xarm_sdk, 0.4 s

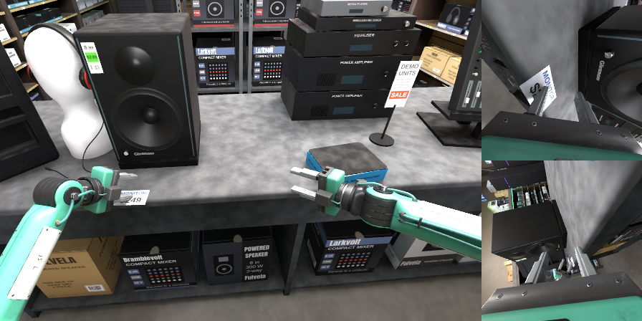R 657 -203 85, 69 70 -18, -16 -10 -98, 50. L 727 267 36, 71 -39 -58, 50 -29 81, 50. Camera 140 -8 561, 79 -7 -61, -9 -100 0
right.set_servo_cartesian([657.0, -203.1, 84.6, -100.6, 2.2, -44.7])
right.set_gripper_position(388)
left.set_servo_cartesian([726.9, 266.8, 36.2, 125.4, -0.3, 60.9])
left.set_gripper_position(383)

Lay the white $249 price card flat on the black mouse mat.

right.set_servo_cartesian([658.5, -121.6, 79.6, -103.6, 1.6, -45.3])
left.set_servo_cartesian([722.3, 222.3, 35.2, 125.4, 0.2, 61.6])
left.set_gripper_position(388)
